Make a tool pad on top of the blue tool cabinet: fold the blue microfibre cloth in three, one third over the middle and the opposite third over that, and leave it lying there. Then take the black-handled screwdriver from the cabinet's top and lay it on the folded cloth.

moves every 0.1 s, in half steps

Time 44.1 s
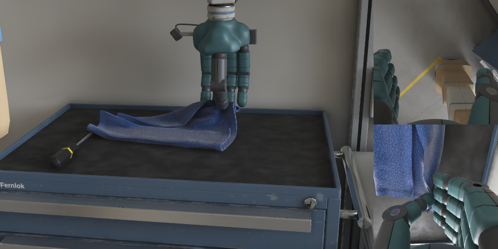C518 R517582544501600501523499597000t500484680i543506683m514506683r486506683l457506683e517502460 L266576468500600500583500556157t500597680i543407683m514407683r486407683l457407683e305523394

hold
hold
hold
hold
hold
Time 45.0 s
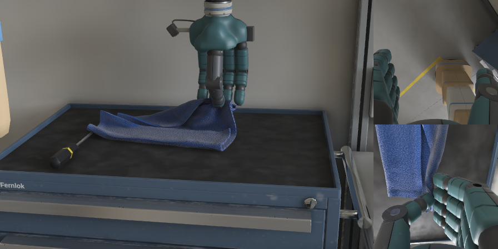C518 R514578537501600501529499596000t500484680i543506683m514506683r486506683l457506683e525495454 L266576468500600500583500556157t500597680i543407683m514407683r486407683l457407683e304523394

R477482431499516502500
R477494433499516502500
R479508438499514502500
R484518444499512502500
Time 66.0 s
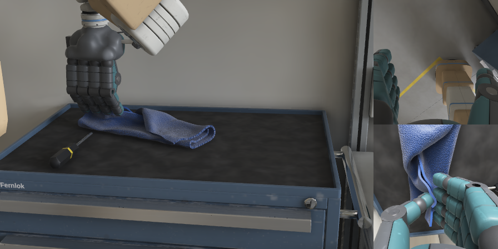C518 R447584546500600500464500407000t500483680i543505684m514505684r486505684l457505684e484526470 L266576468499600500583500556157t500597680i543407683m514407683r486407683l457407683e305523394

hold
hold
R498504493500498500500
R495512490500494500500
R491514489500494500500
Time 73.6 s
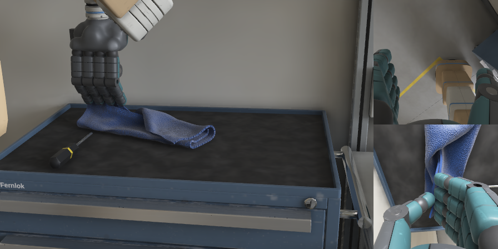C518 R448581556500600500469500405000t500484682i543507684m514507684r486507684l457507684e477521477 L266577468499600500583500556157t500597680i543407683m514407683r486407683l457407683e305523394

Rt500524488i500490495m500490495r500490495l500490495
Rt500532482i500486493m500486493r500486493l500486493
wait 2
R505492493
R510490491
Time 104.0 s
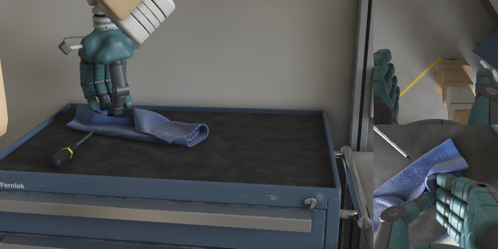C518 R452587556500600500451500587005t500482680i543512684m514512684r486512684l457512684e478522475 L266576468499600500583500556157t500597680i543407683m514407683r486407683l457407683e305523394

Ri500495500m500495500r500495500l500495500
Rt500505500i500495500m500495500r500495500l500495500
Rt500505500i500495500m500495500r500495500l500495500
Rt500505500i500495500m500495500r500495500l500495500
Rt500506498i500497499m500497499r500497499l500497499
Rt500518491i500492496m500491496r500492496l500492496
Rt500529485i500487494m500487494r500487494l500487494
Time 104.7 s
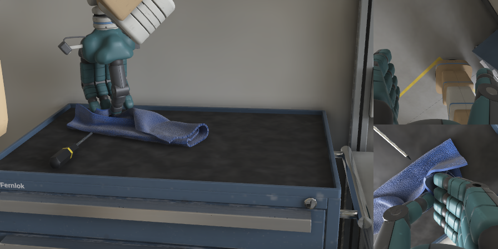C518 R452587556500600500451500587000t500485681i543507684m514507684r486507684l457507684e478522475 L266576468499600500583500556157t500597680i543407683m514407683r486407683l457407683e305523394

Rt500531483i500486493m500486493r500486493l500486493
Rt500529484i500487494m500487494r500487494l500487494
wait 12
R501494498
R500488500502506501500
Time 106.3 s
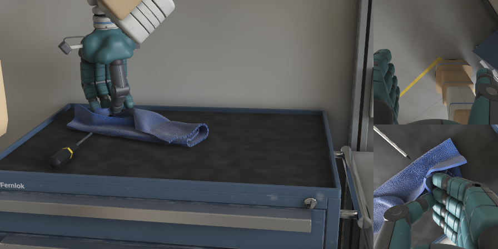C518 R452586556500600500452500588000t500488680i543505683m514505683r486505683l457505683e478522476 L266576468499600500583500556157t500597680i543407683m514407683r486407683l457407683e305523394

R501482503502510501500
R502478505500512500500
R502476505500512500500
R502476505500512500500
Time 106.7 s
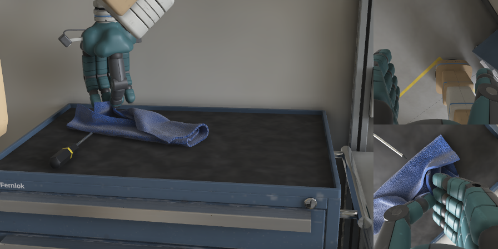C518 R452583558500600500459500591000t500488680i543505683m514505683r486505683l457505683e478520477 L266576468499600500583500556157t500597680i543407683m514407683r486407683l457407683e305523394

R502478505500512500500
R501478504500510500500
R501482503502510501500
R502486501
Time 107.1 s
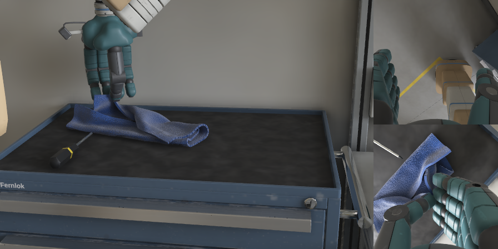C518 R453579560500600500467499595000t500488680i543505683m514505683r486505683l457505683e477518479 L266577468499600500583500556157t500597680i543407683m514407683r486407683l457407683e305523394

hold
hold
hold
hold
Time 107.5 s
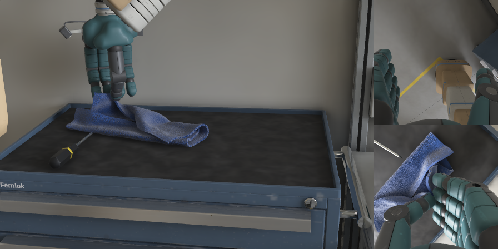C518 R453579560500600501467499595000t500488680i543505683m514505683r486505683l457505683e478517479 L266577468499600500583500556157t500597680i543407683m514407683r486407683l457407683e305523394

hold
hold
hold
hold
R499490497500506500500
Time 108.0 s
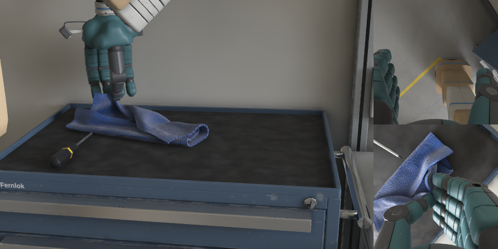C518 R453579560500600501467499594000t500488680i543505683m514505683r486505683l457505683e478517479 L266576468499600500583500556157t500597680i543407683m514407683r486407683l457407683e305523394

R497484501500514500500
R496478505501516498500
R496478505501516498500
R497478503500518500500
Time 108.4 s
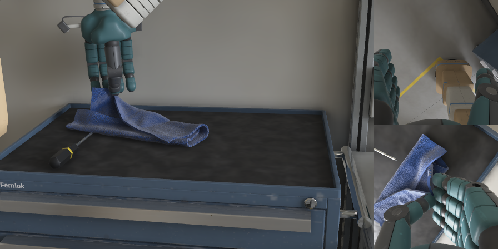C518 R452576562500600500476500597000t500488680i543505683m514505683r486505683l457505683e476516481 L266576468499600500583500556157t500597680i543407683m514407683r486407683l457407683e305523394

R499478504500518500500
R499478504500516500500
R497480503500516500500
R497482503500514500500
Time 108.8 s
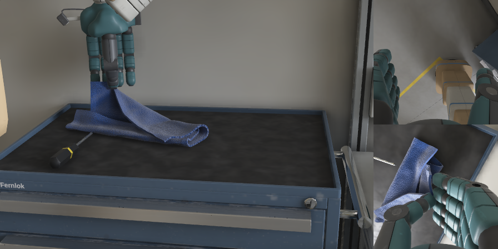C518 R452572564500600500491500600000t500488680i543505683m514505683r486505683l457505683e474513483 L266576468499600500583500556157t500597680i543407683m514407683r486407683l457407683e305523394

R497484501500512500500
R499488497
R499492496503502499500
hold
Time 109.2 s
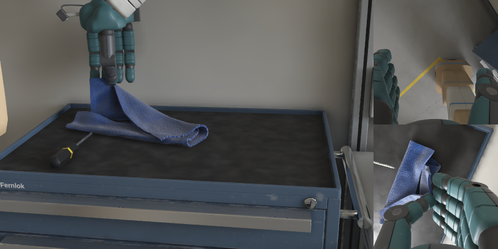C518 R451571565500600499496501600000t500488680i543505683m514505683r486505683l457505683e473512483 L266577468499600500583500556157t500597680i543407683m514407683r486407683l457407683e305523394

hold
hold
hold
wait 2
R502492494502510505500
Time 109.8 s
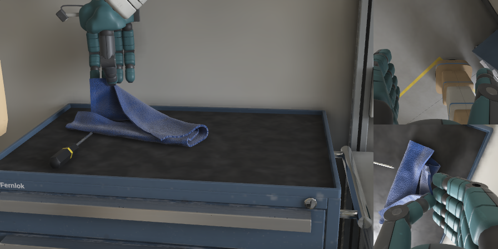C518 R451571564501600500496500600000t500488680i543505683m514505683r486505683l457505683e473512483 L266577468499600500583500556157t500597680i543407683m514407683r486407683l457407683e305523394

R504492495505518510500
R506492494506520513500
R506492494508520513500
R504490495510522514500
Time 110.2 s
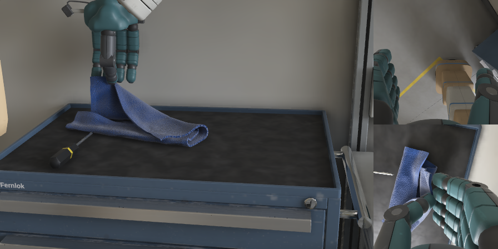C518 R452570564493600505510496599000t500488679i543505683m514505683r486505683l457505683e480513480 L266576468500600500583500556157t500597680i543407683m514407683r486407683l457407683e305523394

R504490495510526514500
R504490495512528515500
R505490493514528515500
R505492493513526513500
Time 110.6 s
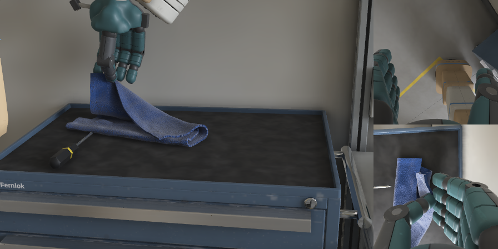C518 R453569564484598516531490594000t500488679i543505683m514505683r486505683l457505683e491514475 L266577468500600500583500556157t500597680i543407683m514407683r486407683l457407683e305523394

R504492495511524510500
R502492494511520510500
R502492494511518510500
R502492494510518508500
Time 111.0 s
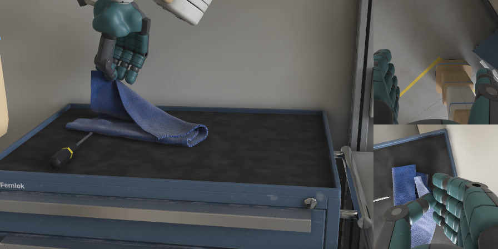C518 R453568564481595525546486588000t500488679i543505683m514505683r486505683l457505683e499514469 L266576468500600500583500556157t500597680i543407683m514407683r486407683l457407683e305523394

R502492494510518508500
hold
hold
hold
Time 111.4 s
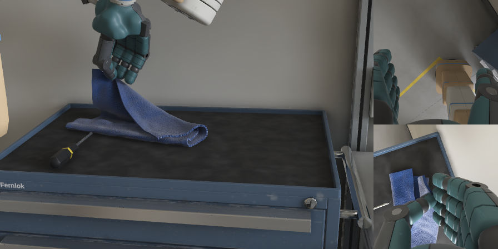C518 R453568564480593532555484582000t500488679i543505683m514505683r486505683l457505683e503514467 L266576468499600500583500556157t500597680i543407683m514407683r486407683l457407683e305523394

hold
hold
R502494494502502501500
hold
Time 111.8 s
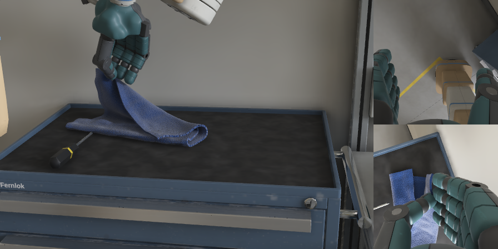C518 R453568564480593532555484582000t500488679i543505683m514505683r486505683l457505683e503514466 L266576468499600500583500556157t500597680i543407683m514407683r486407683l457407683e305523394

hold
hold
hold
R499496497
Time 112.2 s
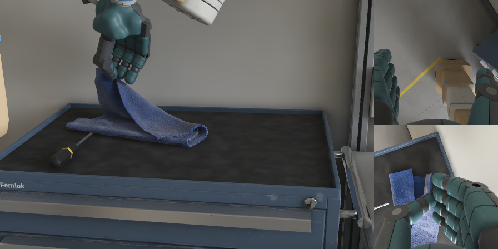C518 R454568564480592532555483582000t500488679i543505683m514505683r486505683l457505683e503514466 L266577468499600500583500556157t500597680i543407683m514407683r486407683l457407683e305523394

R499496497500500500500
R497500490496500499500
R491506478493498495500
R485512469490496492500
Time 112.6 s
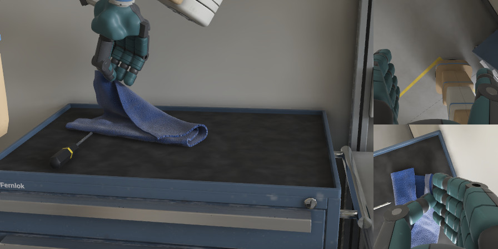C518 R453569562481594529554485583000t500488679i543505683m514505683r486505683l457505683e502515467 L266576468499600500583500556157t500597680i543407683m514407683r486407683l457407683e305523394

R484516467486496491500
R483518469486498493500
R483518469486498493500
R487520470486496491500
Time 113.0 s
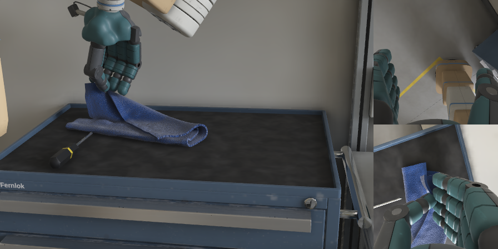C518 R449574556486597519551491585000t500488679i543505683m514505683r486505683l457505683e496519468 L266577468499600500583500556157t500597680i543407683m514407683r486407683l457407683e305523394

R488522475486496491500
R489524477486498491500
R488524479486498491500
R489524482488498492500
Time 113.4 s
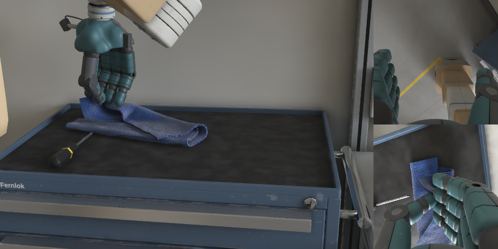C518 R447580551492599509549496587000t500488679i543505683m514505683r486505683l457505683e488523470 L266576468499600500583500556157t500597680i543407683m514407683r486407683l457407683e305523394

R493522485490498492500
R494520487492498493500
R495520490494498494500
R497520490496500494500
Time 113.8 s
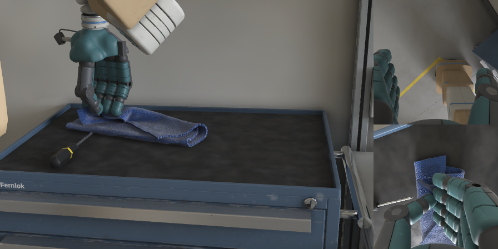C518 R445585549497600502547500588000t500488679i543505683m514505683r486505683l457505683e481526471 L266576468499600500583500556157t500597680i543407683m514407683r486407683l457407683e305523394

R501520492498500495500
R500514494
R499504496
hold
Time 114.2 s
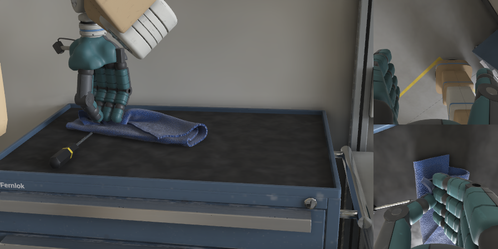C518 R445589548500600500547500588000t500488679i543505683m514505683r486505683l457505683e479528471 L266576468499600500583500556157t500597680i543407683m514407683r486407683l457407683e305523394

hold
hold
hold
R501498496
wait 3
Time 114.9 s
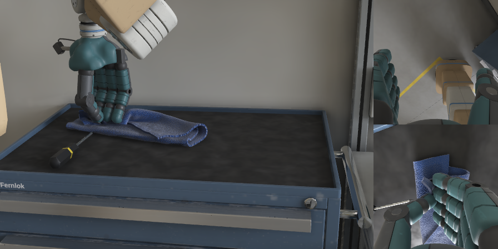C518 R445590548499600500547500588000t500488679i543505683m514505683r486505683l457505683e479528471 L266576468499600500583500556157t500597680i543407683m514407683r486407683l457407683e305523394

R504498495
R512498489
R519496488
R522496486
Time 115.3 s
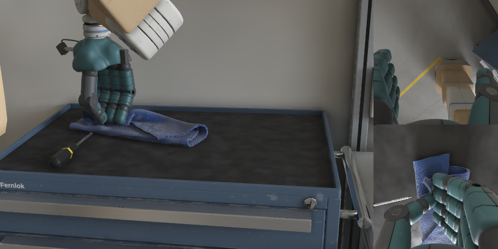C518 R447590547500600501547500588000t500488679i543505683m514505683r486505683l457505683e482528470 L266577468500600500583500556157t500597680i543407683m514407683r486407683l457407683e305523394

R522498486
R522498486
R520496486
R520496486
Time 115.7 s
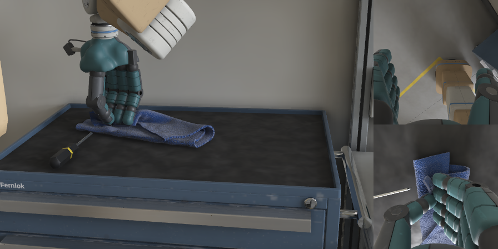C518 R453590545500600501547500588000t500488679i543505683m514505683r486505683l457505683e487527468 L266577468500600500583500556157t500597680i543407683m514407683r486407683l457407683e305523394

R517498489
hold
hold
hold
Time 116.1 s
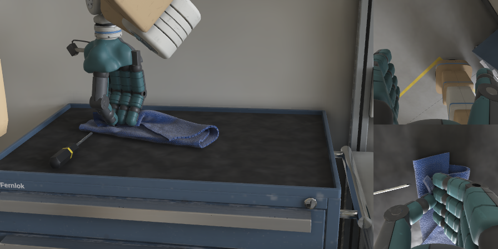C518 R454590544499600500547500588000t500488679i543505683m514505683r486505683l457505683e489527467 L266576468499600500583500556157t500597680i543407683m514407683r486407683l457407683e305523394

hold
R507498492
R519496488
R529496484
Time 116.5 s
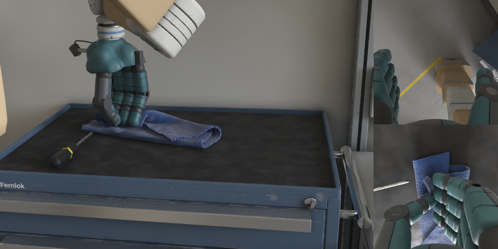C518 R457590543500600501547500588000t500488679i543505683m514505683r486505683l457505683e491527466 L266577468500600500583500556157t500597680i543407683m514407683r486407683l457407683e305523394

R529496483
R528498480
R527496482499500497500
R527498484
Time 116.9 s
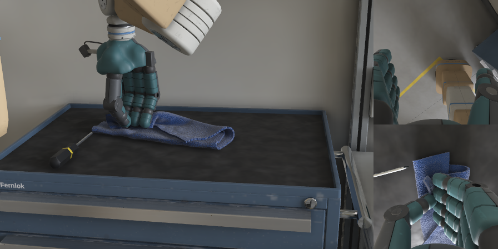C518 R463590540500600500547500588000t500488679i543505683m514505683r486505683l457505683e497525463 L266576468500600500583500556157t500597680i543407683m514407683r486407683l457407683e305523394

R527496484
R527496482
R526498479500498500500
R524498479500496500500
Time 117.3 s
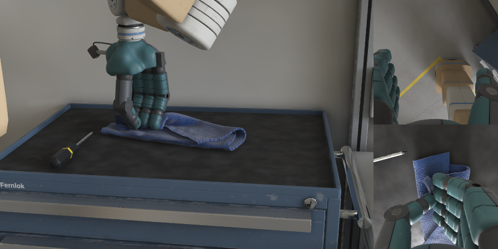C518 R468590536500600500546500589000t500488679i543505683m514505683r486505683l457505683e503523460 L266576468500600500583500556157t500597680i543407683m514407683r486407683l457407683e305523394

R520496477500496500500
R517496476500494500500
R515498475498494499500
R513496475498492499500
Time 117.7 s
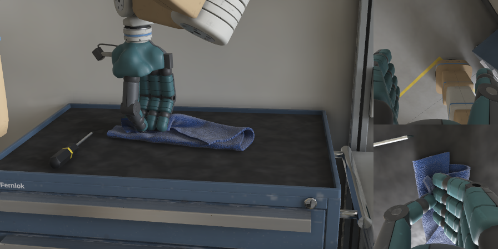C518 R472590532501600500542500591000t500489679i543505683m514505683r486505683l457505683e508521456 L266576468500600500583500556157t500597680i543407683m514407683r486407683l457407683e305523394

R512496472500490500500
R510498472500490500500
R508496471500490500500
R505496472498490499500
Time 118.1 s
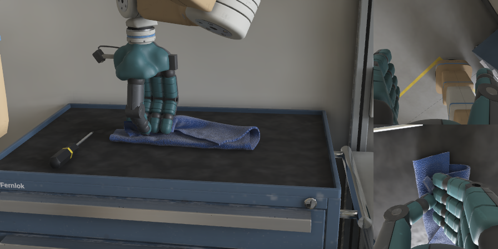C518 R474590526501600500534500594000t500488679i543505683m514505683r486505683l457505683e514518453 L266576468500600500583500556157t500597680i543407683m514407683r486407683l457407683e305523394

R503498472498490499500
R502498471500490500500
R500496468500490500500
R500496470500490500500
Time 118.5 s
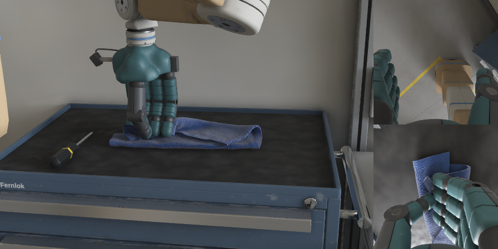C518 R474590520501600500527500596000t500488679i543505683m514505683r486505683l457505683e518517449 L266576468500600500583500556157t500597680i543407683m514407683r486407683l457407683e305523395

R501498473500490500500
R503498480500492500500
R501496490
hold
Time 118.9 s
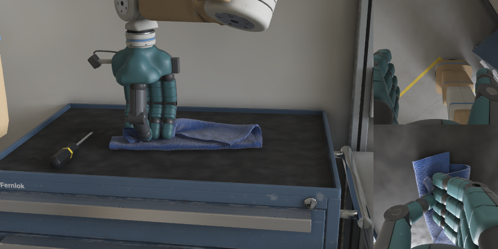C518 R475591517501600500523499597000t500488679i543505683m514505683r486505683l457505683e520515447 L266576468499600500583500556157t500597680i543407683m514407683r486407683l457407683e305523395

hold
R497476508
R498454518499498502500
R498444525499496502500
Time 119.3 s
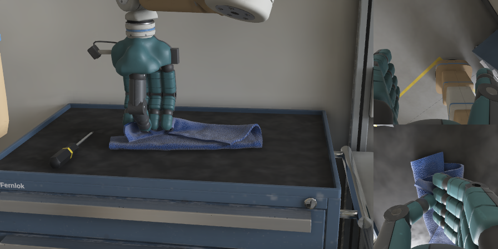C518 R474585520500600500522500598000t500488679i543505683m514505683r486505683l457505683e520512450 L266576468499600500583500556157t500597680i543407683m514407683r486407683l457407683e305523395

R498444529500496500500
R497446533503496499500
R498448537504494499500
R500456542507494498500
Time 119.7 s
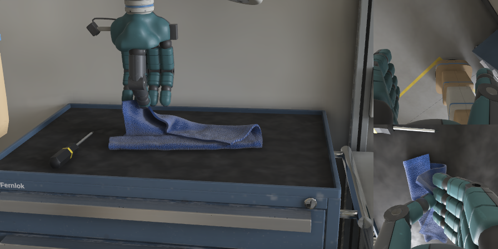C518 R474574529501600502518498598000t500488679i543505683m514505683r486505683l457505683e519507456 L266576468499600500583500556157t500597680i543407683m514407683r486407683l457407683e305523395

R501464547511494499500
R502476549513494498500
R504486550514494496500
R503498547514496496500
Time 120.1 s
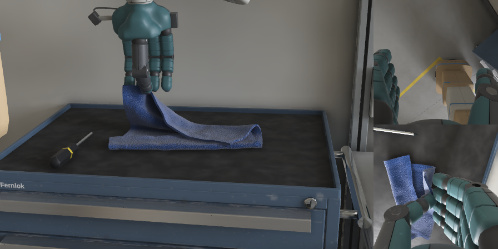C518 R474570539501600509514491599000t500488679i543505683m514505683r486505683l457505683e515507460 L266576468499600500583500556157t500597680i543407683m514407683r486407683l457407683e305523394

R503506546516496497500
R505514542515496499500
R505520535515496499500
R505524529513498498500
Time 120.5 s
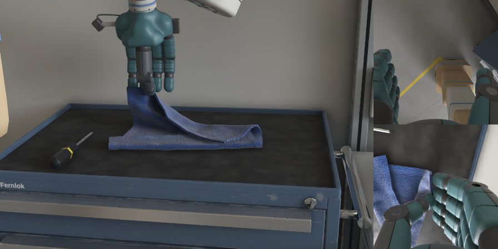C518 R475575551502598520511480597000t500488679i543505683m514505683r486505683l457505683e511511461 L266576468499600500583500556157t500597680i543407683m514407683r486407683l457407683e305523394

R504524525511500498500
R504526520509500499500
R504526518509498499500
R504526514509498499500
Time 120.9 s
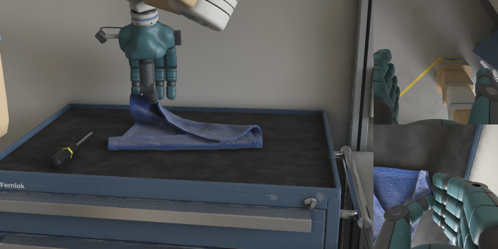C518 R476582557503596526510474596000t500488679i543505683m514505683r486505683l457505683e507516461 L266577468499600500583500556157t500597680i543407683m514407683r486407683l457407683e305523394

R502526511506500500500
R503526510506500500500
R503520510506500500500
R503510503
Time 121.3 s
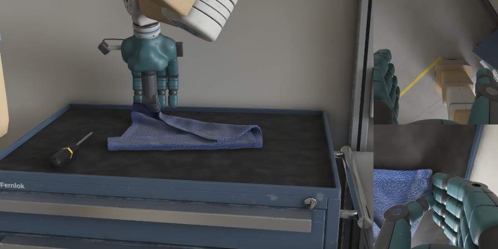C518 R477588560503596529510470595000t500488679i543505683m514505683r486505683l457505683e505520461 L266576468499600500583500556157t500597680i543407683m514407683r486407683l457407683e305523394

R500500500503500499500
hold
hold
hold
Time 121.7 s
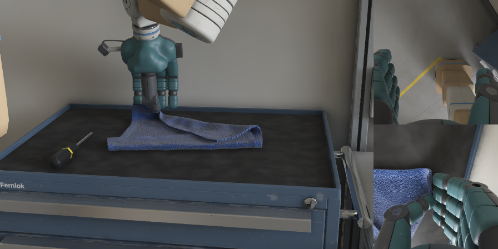C518 R477588560503595530510470595000t500488679i543505683m514505683r486505683l457505683e504520461 L266576468499600500583500556157t500597680i543407683m514407683r486407683l457407683e305523394

R502498501504500499500
R502502507509500499500
R501504509511500499500
R502502507511500499500
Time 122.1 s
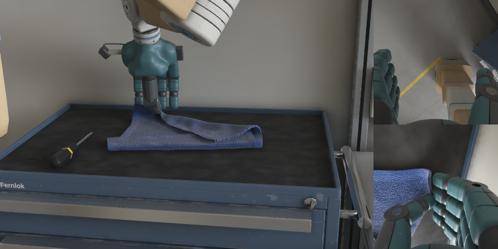C518 R477589562504593535510464593000t500488679i543505683m514505683r486505683l457505683e504522460 L266576468499600500583500556157t500597680i543407683m514407683r486407683l457407683e305523394

R501500503
hold
hold
hold
R499492496t500523487i500491495m500491495r500491495l500491495
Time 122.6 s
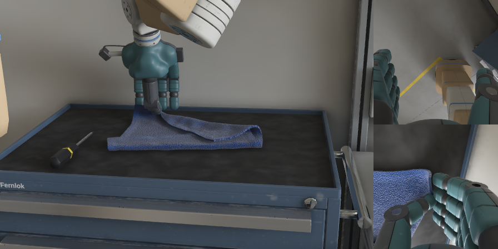C518 R477590563504593537510463592000t500488679i543505683m514505683r486505683l457505683e504522459 L266576468499600500583500556157t500597680i543407683m514407683r486407683l457407683e305523394

R499490496t500505496i500506499m500506499r500506499l500506499
R499490496t500484500i500514499m500517500r500517500l500514499
R500492494t500477502i500521500m500522501r500522501l500521500
R500492494t500472502m500520500r500517500
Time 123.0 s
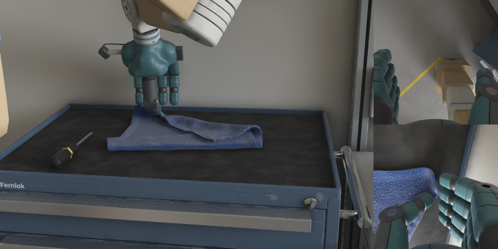C518 R477589562504593537510463592018t500477679i543521683m514521683r486521683l457521683e505522459 L266576468499600500583500556157t500597680i543407683m514407683r486407683l457407683e305523394

R500490494t500482502i500515501m500516501r500515501l500515501
Rt500491500m500509500
R500488494t500497500i500505500r500505500l500505500
R502474488496504501500m500502500
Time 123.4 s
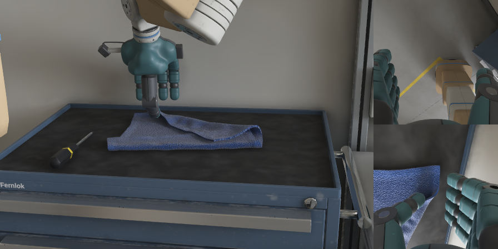C518 R477587562504593537510463592041t500465680i543532684m514532684r486532684l457532684e506521459 L266577468499600500583500556157t500597680i543407683m514407683r486407683l457407683e305523394

R507458481489506502500
R516452472484508503500
R530460457484512503500
R543474443486514504500
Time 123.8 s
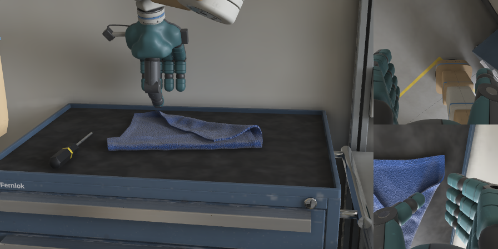C518 R482579554504596526518474595042t500465680i543532683m514532683r486532683l457532683e511514460 L266577468500600500583500556157t500597680i543407683m514407683r486407683l457407683e305523394

R551488433486516504500
R556494430486518504500
R556494430488518504500
R556494430488518504500
